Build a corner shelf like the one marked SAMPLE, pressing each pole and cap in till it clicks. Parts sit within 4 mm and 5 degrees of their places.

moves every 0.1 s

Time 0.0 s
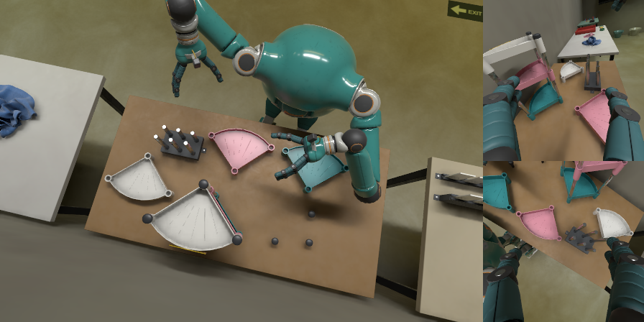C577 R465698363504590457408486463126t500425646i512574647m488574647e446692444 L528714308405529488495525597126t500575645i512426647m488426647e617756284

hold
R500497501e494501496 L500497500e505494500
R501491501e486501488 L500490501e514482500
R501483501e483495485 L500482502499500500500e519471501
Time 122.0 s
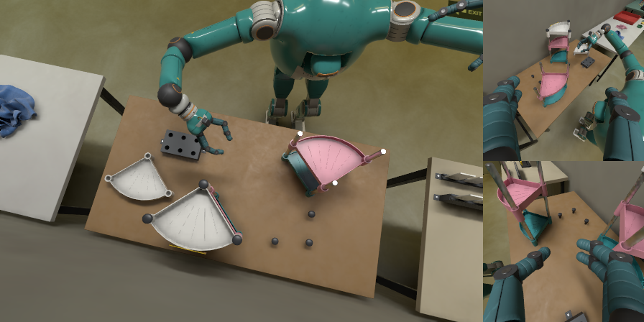C577 R482724321564558450441496419040t500471645i512528646m488528646e441727413 L625639359429557460451500587126t500575645i512426647m488426647e697674381

R456526498499518500500
R459525498499519500500e502519523
R461522498499519501500
R464520499499518501500
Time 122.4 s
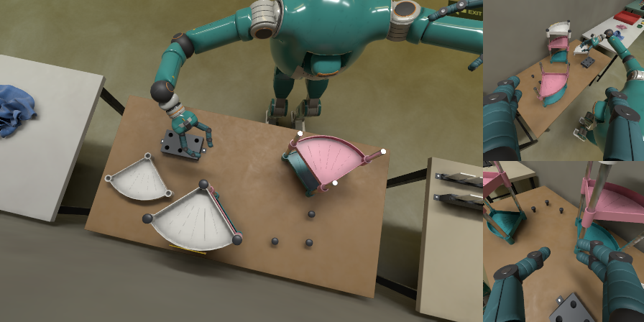C577 R463734319548557433421495439040t500471645i512528646m488528646e442735423 L625639359429557460451500587126t500575645i512426647m488426647e697674381

R466520500499518500500
R467519500499519500500
R468517500499519500500
R470516500498518500500
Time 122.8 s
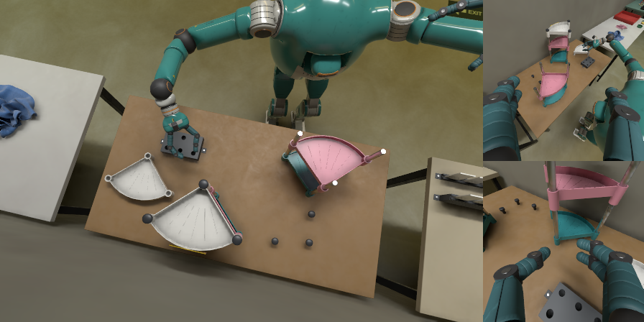C577 R449742319528555422407495463040t500471645i512528646m488528646e443740431 L625639359429557460451500587126t500575645i512426647m488426647e697674381

R471516499499518500500
R472515499499519500500
R473515500499519500500e505511508
R473515500499519500500
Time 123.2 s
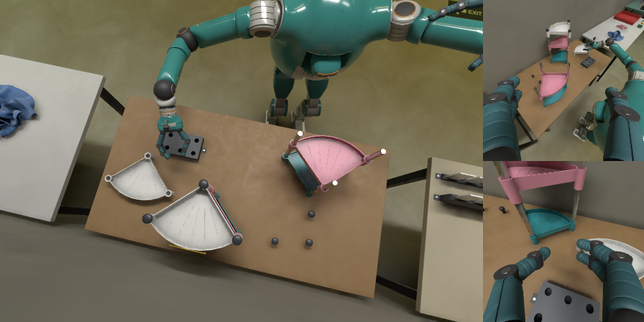C577 R436749318505554416401495491040t500471645i512528646m488528646e444744436 L625639359429557460451500587126t500575645i512426647m488426647e697674381

R473514499499518500500
R474514499499518500500
R474515499499519500500
R475514499498519500500
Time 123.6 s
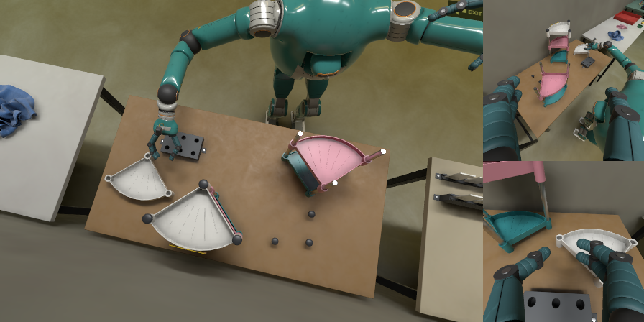C577 R423755318481553417402495519040t500471645i512528646m488528646e446748436 L625639359429557460451500587126t500575645i512426647m488426647e697674381

R475514499499518500500
R474514499499518500500
R473514499499519500500
R473514499499519500500
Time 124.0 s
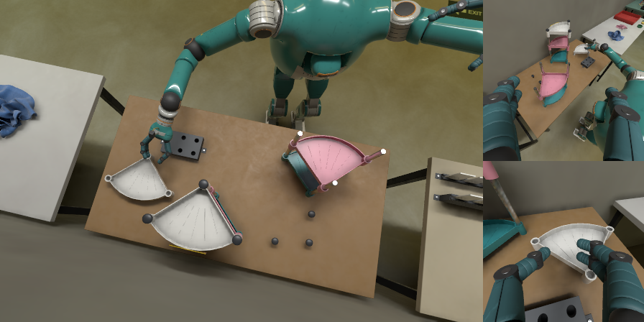C577 R411761317459551424411497546040t500471645i512528646m488528646e450754432 L625639359429557460451500587126t500575645i512426647m488426647e697674381

R473515498499519500500e512517479
R472515498499519500500e513516477
R472516498499518500500e507507479
R473515498499517500500e483475492
